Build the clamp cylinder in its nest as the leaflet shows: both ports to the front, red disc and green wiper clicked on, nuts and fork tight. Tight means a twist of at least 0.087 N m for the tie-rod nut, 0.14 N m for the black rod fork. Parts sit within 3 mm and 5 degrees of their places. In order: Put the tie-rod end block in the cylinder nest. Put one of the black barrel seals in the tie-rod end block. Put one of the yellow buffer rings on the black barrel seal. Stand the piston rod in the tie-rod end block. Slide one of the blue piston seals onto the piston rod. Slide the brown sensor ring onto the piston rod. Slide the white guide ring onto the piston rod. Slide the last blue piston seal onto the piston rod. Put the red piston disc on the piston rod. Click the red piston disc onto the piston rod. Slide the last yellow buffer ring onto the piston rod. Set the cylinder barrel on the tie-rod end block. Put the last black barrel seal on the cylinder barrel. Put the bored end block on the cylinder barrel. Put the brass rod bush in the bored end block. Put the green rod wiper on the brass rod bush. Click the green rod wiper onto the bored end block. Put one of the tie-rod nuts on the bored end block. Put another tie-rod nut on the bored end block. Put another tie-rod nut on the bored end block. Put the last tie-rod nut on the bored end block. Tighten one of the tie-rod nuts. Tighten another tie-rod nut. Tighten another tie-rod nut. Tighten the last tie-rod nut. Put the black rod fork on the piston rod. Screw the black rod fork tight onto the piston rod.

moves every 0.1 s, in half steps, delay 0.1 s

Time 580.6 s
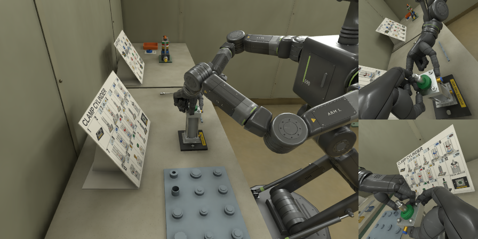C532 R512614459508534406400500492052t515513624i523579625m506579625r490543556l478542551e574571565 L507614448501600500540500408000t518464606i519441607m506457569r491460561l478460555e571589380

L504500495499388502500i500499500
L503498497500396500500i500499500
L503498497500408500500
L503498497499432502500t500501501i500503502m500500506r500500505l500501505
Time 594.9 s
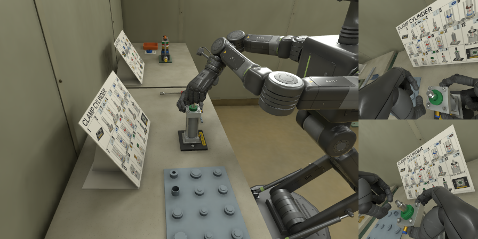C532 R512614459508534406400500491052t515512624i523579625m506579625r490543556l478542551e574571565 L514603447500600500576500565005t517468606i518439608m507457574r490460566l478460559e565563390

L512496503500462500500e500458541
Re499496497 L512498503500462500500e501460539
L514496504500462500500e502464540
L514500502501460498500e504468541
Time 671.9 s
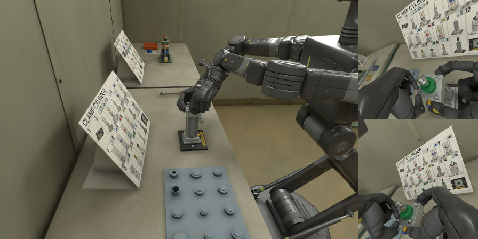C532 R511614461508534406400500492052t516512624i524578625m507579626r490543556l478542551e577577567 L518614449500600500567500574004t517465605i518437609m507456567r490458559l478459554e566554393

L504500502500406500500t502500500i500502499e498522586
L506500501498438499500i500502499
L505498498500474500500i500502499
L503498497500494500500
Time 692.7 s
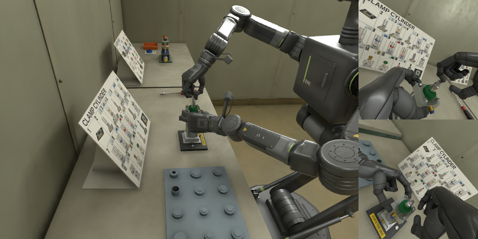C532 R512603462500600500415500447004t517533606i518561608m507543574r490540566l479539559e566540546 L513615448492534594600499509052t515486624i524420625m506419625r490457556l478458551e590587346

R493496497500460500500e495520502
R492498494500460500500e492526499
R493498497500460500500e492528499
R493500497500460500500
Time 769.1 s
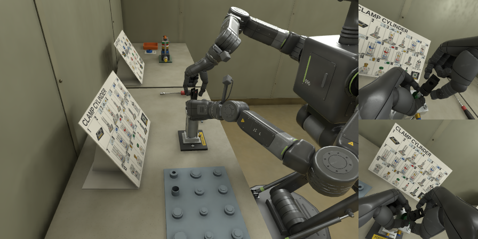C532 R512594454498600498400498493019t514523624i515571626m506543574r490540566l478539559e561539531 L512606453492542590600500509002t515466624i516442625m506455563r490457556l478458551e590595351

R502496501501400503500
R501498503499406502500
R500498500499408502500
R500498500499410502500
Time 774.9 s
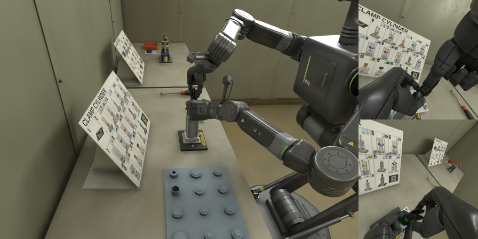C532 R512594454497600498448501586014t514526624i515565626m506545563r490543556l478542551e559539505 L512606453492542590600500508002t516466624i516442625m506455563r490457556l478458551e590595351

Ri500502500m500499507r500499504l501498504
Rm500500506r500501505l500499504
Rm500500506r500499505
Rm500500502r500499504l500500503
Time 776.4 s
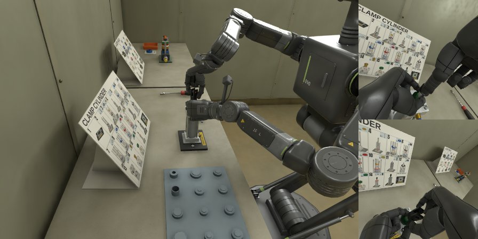C532 R512595454498600498428500569020t515522624i515571625m507543574r490540566l479539560e559538512 L512606453492542590600500508002t516466624i516442625m506455563r490457556l478458551e590595351

R504496502501396503500
R502498501501396503500
R502498501501396503500e514526589
R502498501501396503500
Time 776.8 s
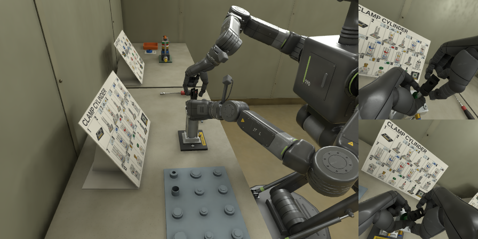C532 R512594454498600498400498504020t515522624i515571625m507543574r490540566l479539560e561539530 L512606453492542590600500509002t516466624i516442625m506455563r490457556l478458551e590595350

R502496501501400503500
R502498501501406503500e507538544
R502498501499410502500
R500498500499412502500
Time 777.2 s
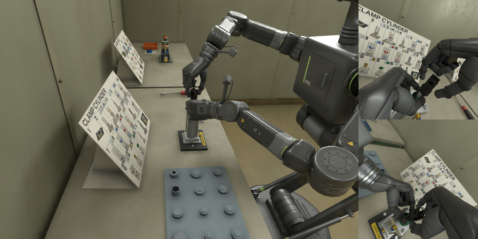C532 R512594454498600499421498438020t515522624i515571625m507543574r490540566l479539560e563545543 L512606453492542590600500509002t516466624i516442625m506455563r490457556l478458551e590595350

R500498500499412502500
R500498500501408503500
R502498501501406503500
R504498500501402503500
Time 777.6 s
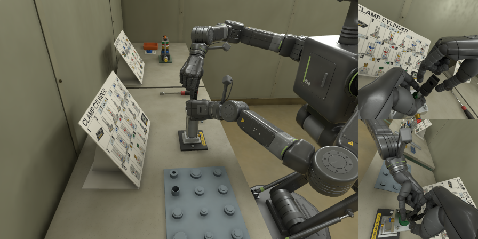C532 R512594454498600498472497404020t515522624i515571625m507543574r490540566l479539560e561555543 L512606453492542590600500509002t516466624i516442625m506455563r490457556l478458551e590595351

R504498500503396503500
R503498499503394503500
R503498499503404503500
R504498500502440501500
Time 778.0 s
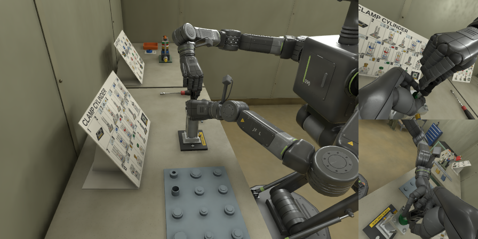C532 R512594454498600497541498409020t515522624i515571625m507543574r490540566l479539560e556560526 L512606453492542590600500509002t516466624i516442625m506455563r490457556l478458551e590595350

R504498502502478501500
R503496503502496501500 Lt505467484
R503498503t500503500i500496500
Rt500504500i500494500
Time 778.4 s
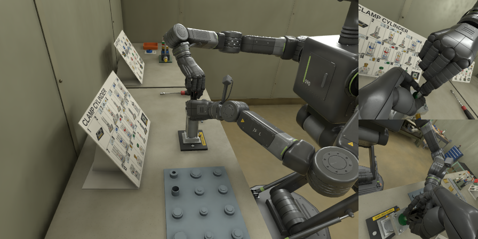C532 R512594454498600497564499423020t515522624i515571625m507543574r490540566l479539560e555560516 L512606453492542590600500508002t516466624i516442625m506455563r490457556l478458551e590595351

Rt500504500
Rt500504500i500494500
Rt500504500i500494500
Ri500494500
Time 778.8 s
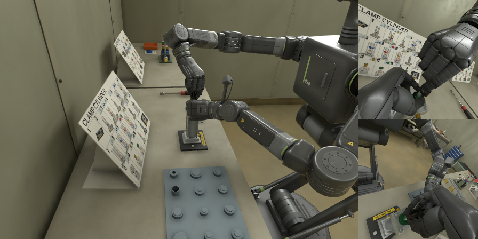C532 R512594454498600497564499423013t515527624i515566626m507543574r490540566l479539560e555560516 L512606453492542590600500509002t515466624i516442625m506455563r490457556l478458551e590595350

Rt500504500i501494500
Rt500504500i500499499
Rt501503499i501495498l500500499
Rt501507498i502491497m500500498r500500498l500500498
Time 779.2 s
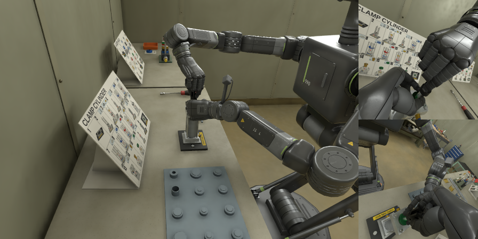C532 R512594454498600497564499423008t515529625i515562626m507543574r490540566l479539560e555560516 L512606453492542590600500509002t515466624i516442625m506455563r490457556l478458551e590595351

Rt501510497i502486496m500500497r500500497l501500497
Ri502487496m500500497
Rt501511497m500500497r500500497l501501497
Rm500500497r500500497
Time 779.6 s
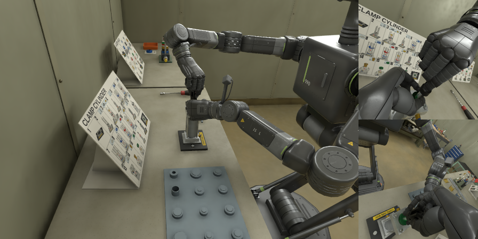C532 R512594454498600497564499423007t515530624i516560625m507543571r490540563l479539557e555560516 L512606453492542590600500509002t515466624i516442625m506455563r490457556l478458551e590595351

Rm500500497l500500498
Rm500500497r500500497l500500498
hold
Rm500500497r500501497l500501498
R503496503500508500500
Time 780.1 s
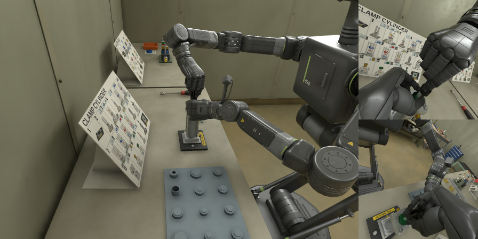C532 R512594454498600497564499423007t515530624i516560625m507544567r490540560l479540554e555560516 L512606453492542590600500508002t515466624i516442625m506455563r490457556l478458551e590595351

R501498503500544500500m500500497r500501498l500501498e506500557
R501498503498582499500
R502496505496602498500
R504496506496606498500m500501499r499501499l500501499e527490601
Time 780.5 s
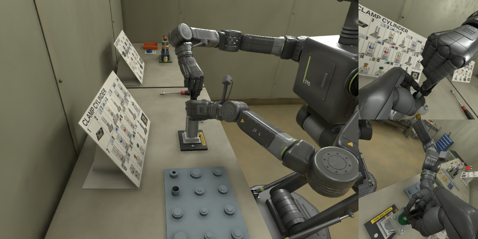C532 R512595454498600498541499409007t515530624i516560625m507544564r490541557l479541552e556560526 L512606453492542590600500508002t515466624i516442625m506455563r490457556l478458551e589595351

R504496502496602498500
R503496499496598498500e526458557
R503496499496594498500t503511497r500502499
R504496502496590498500
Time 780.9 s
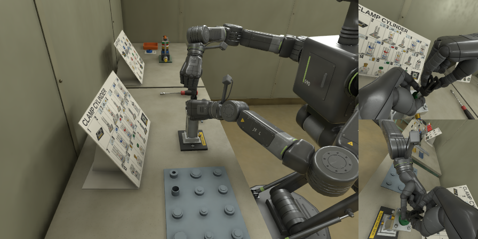C532 R512595454498600498471498404007t514530624i516560625m507545563r490542557l478542551e561556542 L512606453492542590600500508002t515466624i516442625m506455563r490457556l478458551e590595350

R504498502496588498500
R504498502496590498500e498472484
R504498500498594499500
R503496499498598499500
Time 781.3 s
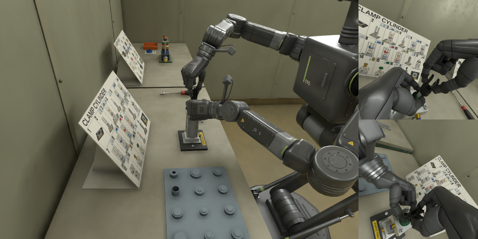C532 R512595454498600497420497439007t514531624i516560625m507545563r490543556l478542551e563547544 L512606453493542590600500508002t515466624i516442625m506455563r490457556l478458551e590595350

R503496499499604497500
R503496499499604497500
R503496499499606497500e485476407
R504496500499606497500e491472398
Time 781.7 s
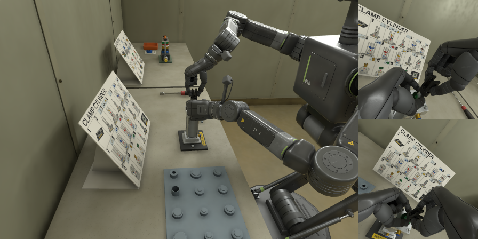C532 R512595454499600497400499505007t514530624i516560625m507545563r490543556l478542551e560543531 L512606453492542590600500508002t515466624i516442625m506455563r490457556l478458551e590595350

R504496500499606497500
R504496500499606497500
R504496500501592498500t503507498i501493498e501500411
R504496500501556498500t501502500i500498500
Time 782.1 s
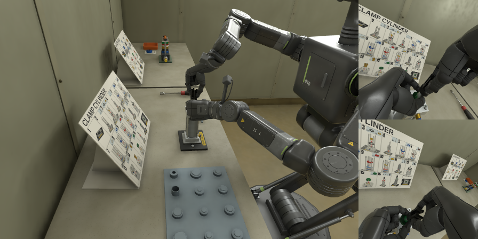C532 R512595454498600496429501571007t514530624i516560625m507545563r490543556l478542551e559540513 L512606453492542590600500508002t515466624i516442625m506455563r490457556l478458551e590595350

Rt500499500i500501500
Rt500498500i500501500
Rt500498500i500501500
Rt500497500i500502500
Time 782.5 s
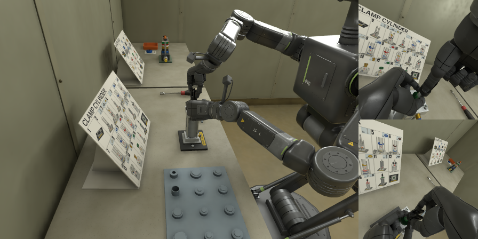C532 R512594454498600497449501586010t514529624i516563626m507545563r490543556l478542551e559540506 L512606453492542590600500508002t515466624i516442625m506455563r490457556l478458551e590595351

Rt501493500i500508499m500500502r500499502l500499501
Rt501495500i500509499m500497504r500500504l501497503
Ri499506499m500499507r500499504l500499504
Ri499502500m499499507r500497504l500499503
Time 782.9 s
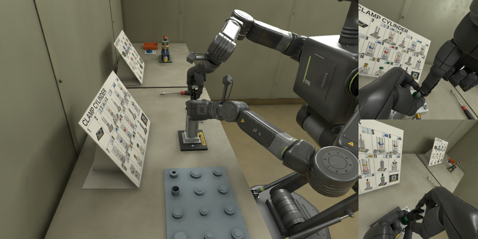C532 R512594454498600497448501586018t515523624i516569625m507544565r490543558l478541552e559540505 L512606453492542590600500508002t515466624i516442625m506455563r490457556l478458551e590595351

Rm499501506r500497504l500501504
Rm500501504r500499504l501499505
Rm500500502r500500504
Rm500500502r500500502
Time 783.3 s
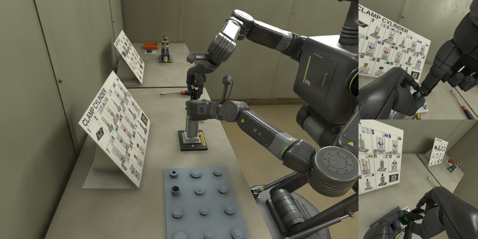C532 R512594454498600497448501586020t515523624i515572625m506543572r490540563l478540557e559540505 L512606453492542590600500509002t515466624i516442625m506455563r490457556l478458551e590595351

Rr500500502
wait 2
R501498503
R499500502500494500500
R499500502501460503500
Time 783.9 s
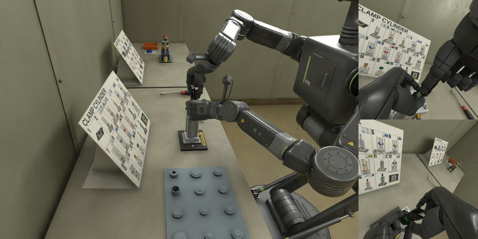C532 R512594454498600497448501586020t515523624i515571625m506543574r490540566l479539559e559540505 L512606453492542590600500508002t515466624i516442625m506455563r490457556l478458551e590595351

R501498503501422503500
R503496503501400503500e507484590
R503496503501396503500
R503496503501394503500
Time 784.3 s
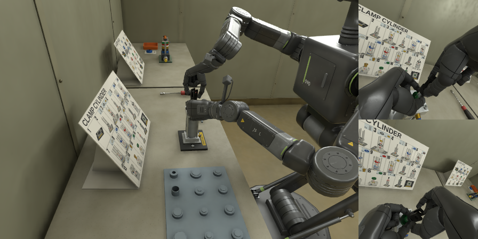C532 R512595454498600498412500548020t515523624i515571625m506543574r490540566l479539559e559538516 L512606453492542590600500508002t515466624i516442625m506455563r490457556l478458551e590595351

R504498502501396503500
R502498501501396503500e514524584
R502498501501396503500
R502496501500400504500
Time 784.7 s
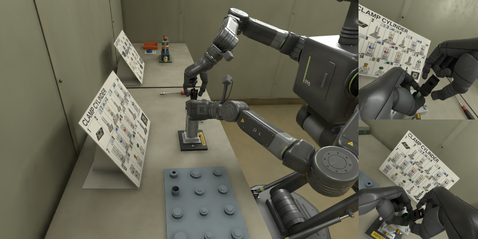C532 R512595454498600498403498476020t515523624i515571625m506543574r490540566l479539559e562541535 L512606453492542590600500509002t515466624i516442625m506455563r490457556l478458551e590595350

R502498501498406504500
R499498502499410502500
R499498502501412503500
R500496500501412503500
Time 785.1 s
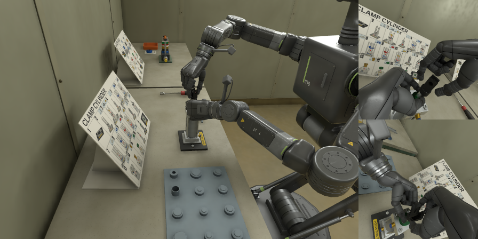C532 R512595454498600498437497422020t515523624i515571625m506543574r490540566l479539559e563549545 L512606453492542590600500509002t515466624i516442625m506455563r490457556l478458551e589595350

R503498499501410503500
R503498499501406503500
R503498499501400503500
R503498499503396503500
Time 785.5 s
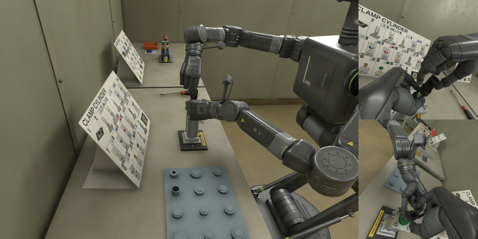C532 R512595454498600497497497400020t515523624i515571625m506543574r490540566l479539559e560558540 L512606453492542590600500509002t515466624i516442625m506455563r490457556l478458551e589595350

R504498500503396503500e474502389
R504498500503402503500
R504498500502440501500
R504498500502476501500
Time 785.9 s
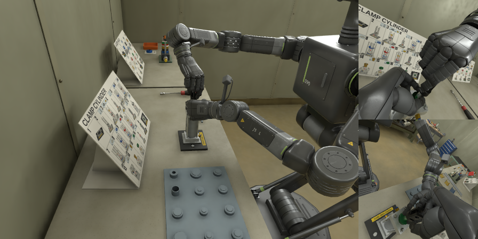C532 R512595454498600496560498420020t515523624i515571625m506543574r490540566l479539559e555560521 L512606453492542590600500508002t515466624i516442625m506455563r490457556l478458551e590595351

hold
Rt500503500i500497500
Rt500504500i500495500
Rt500504500
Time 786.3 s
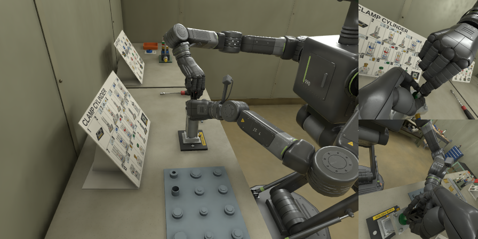C532 R512594454498600497564499423018t515524624i515570625m506543574r490540566l479539559e555560516 L512606453492542590600500508002t515466624i516442625m506455563r490457556l478458551e590595350

Rt500504500i500495500
Rt500503500i500495500
Rt500503500i500495500
Rt500503500i500495500 Lt507467484
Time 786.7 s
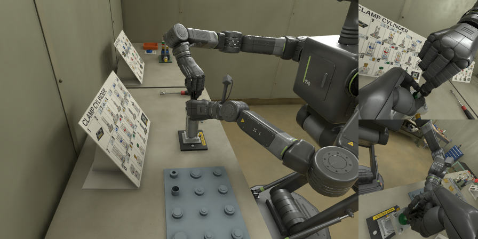C532 R512595454498600497564499423010t515528624i515564626m506543574r490540566l479539559e555560516 L512606453492542590600500509002t515466624i516442625m506455563r490457556l478458551e590595350

Rt500504500i501495500
Ri500499500
Rt500502499i500496498
Rt501506498i501492497m500500498r500500498l500500498
Rt501510497i502487496m500500497r500500497l501500497
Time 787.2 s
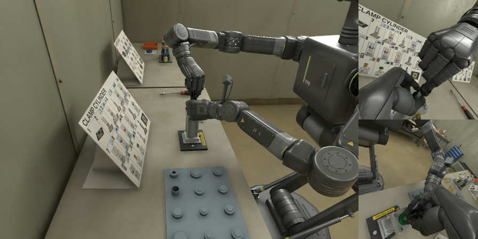C532 R512594454498600497564499423008t515530624i515562625m506543574r490540566l479539559e555560516 L512606453492542590600500508002t516466624i516442625m506455563r490457556l478458551e590595351

Rt501511497i502489497
Rm500500497r500500497l501501497
Rm500500497r500500497
Rm500500497l500500498
Rm500500497r500500497l500500498
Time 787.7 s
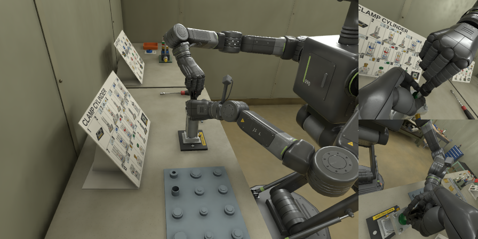C532 R512595454498600497564499423007t515531624i516561625m506543570r490540562l479540555e555560516 L512606453492542590600500509002t516466624i516442625m506455563r490457556l478458551e590595351

hold
R503498503500508500500m500500497r500501497l500501498
R501498503500544500500e505504554
R501498503498582499500m500500497r500501498l500501498
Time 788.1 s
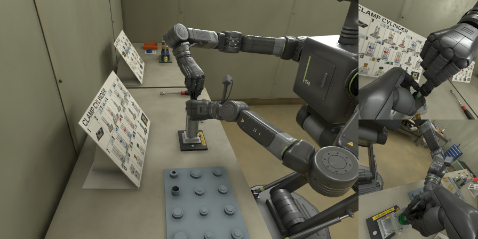C532 R512595454498600497560499420007t515531624i516561625m506544567r490540558l479540553e555560517 L512606453492542590600500509002t516466624i516442625m506455563r490457556l478458551e590595351

R502498505496602498500e523498614
R504498506496604498500
R503498503497602497500t502510498m500501498r499501499l500501499
R503498499494598498500
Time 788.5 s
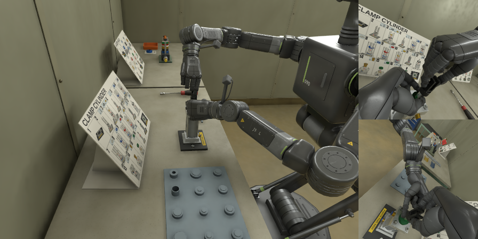C532 R512595454497600499496498400006t514531624i516561625m506544564r490541557l478541551e559559537 L512606453492542590600500508002t516466624i516442625m506455563r490457556l478458551e590595350

R503498499496594498500e520454535
R504498502496592498500t503510497r500502499
R504498502496590498500
R504498500496590498500e496478483 Le500500500
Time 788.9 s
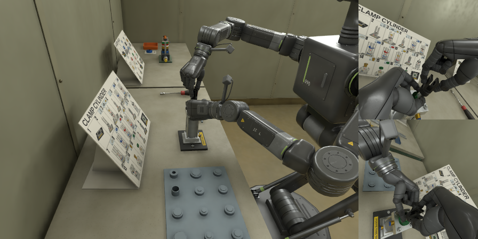C532 R512595454498600498436497423007t514531624i516561625m506545563r490543556l478542551e563551545 L512606453492542590600500508002t516466624i516442625m506455563r490457556l478458551e590595350

R503498499497594497500
R503498499497598497500
R503496499499602497500
R503496497499604497500e482474414
